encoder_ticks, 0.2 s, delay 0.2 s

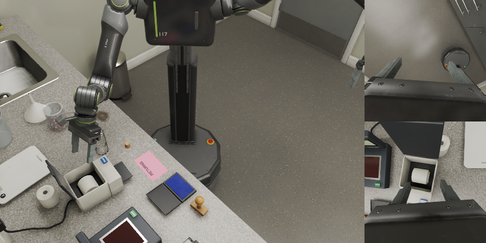R joints 40 17 91 6 -107 42, 652 -304 170, 41 -18 -90, -58 -81 -10, 69. L joints -46 140 56 -24 76 147, 471 642 364, 0 0 -100, 0 -100 0, 110. Torso joints 839. Camera 1303 71 1073, -67 -4 -74, -5 100 -1
2501,2239,3088,2111,832,2523,69,1520,3646,2680,1777,2911,3716,110,839

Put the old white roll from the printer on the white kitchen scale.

2553,2129,2945,1891,854,2618,69,1525,3646,2684,1773,2910,3719,110,839
